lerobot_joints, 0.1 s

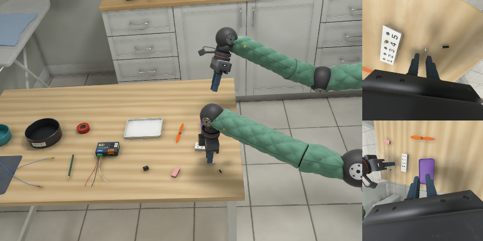R joints 50 41 -10 81 -116 103 8, 911 -535 967, 34 36 -87, 11 -93 -34, 16. L joints 72 -20 -42 31 31 -94 37, 985 -274 832, 10 0 -99, 3 100 0, 18. Torso joints 574. Camera 1120 818 1952, -3 -77 -64, -99 12 -10
{"right_j1.pos": 49.9, "right_j2.pos": 41.2, "right_j3.pos": -10.4, "right_j4.pos": 81.0, "right_j5.pos": -115.9, "right_j6.pos": 102.6, "right_j7.pos": 7.8, "right_grip.pos": 15, "left_j1.pos": 72.4, "left_j2.pos": -20.4, "left_j3.pos": -41.9, "left_j4.pos": 31.3, "left_j5.pos": 30.8, "left_j6.pos": -94.1, "left_j7.pos": 36.8, "left_grip.pos": 16, "t1.pos": 574.0}

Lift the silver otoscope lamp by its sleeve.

{"right_j1.pos": 49.9, "right_j2.pos": 41.2, "right_j3.pos": -10.4, "right_j4.pos": 81.0, "right_j5.pos": -115.9, "right_j6.pos": 102.6, "right_j7.pos": 7.8, "right_grip.pos": 15, "left_j1.pos": 72.2, "left_j2.pos": -20.3, "left_j3.pos": -42.0, "left_j4.pos": 31.7, "left_j5.pos": 30.6, "left_j6.pos": -94.3, "left_j7.pos": 37.4, "left_grip.pos": 16, "t1.pos": 574.0}
